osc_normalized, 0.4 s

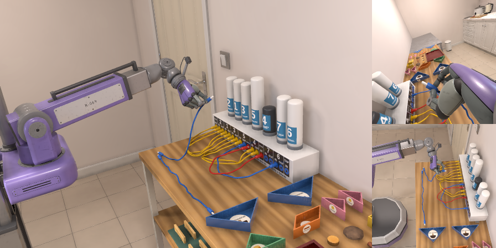R 684 -109 295, 70 -33 -63, -52 -84 -14, 0, tips 18 37 105, 19 57 103, 7 32 70, -8 29 64, -17 31 56. Base. Camera 52 -1288 767, 38 84 -38, 89 -45 -11

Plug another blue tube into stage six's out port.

[0.007, 0.018, -0.025, 0.009, 0.014, 0.020, 1.00, -0.009, -0.044, 0.040, -0.013, 0.042, 0.055, 0.000, -0.005, -0.011, -0.004, -0.005, -0.007, -0.004, 0.000, -0.013, 0.000, 0.000, 0.000]
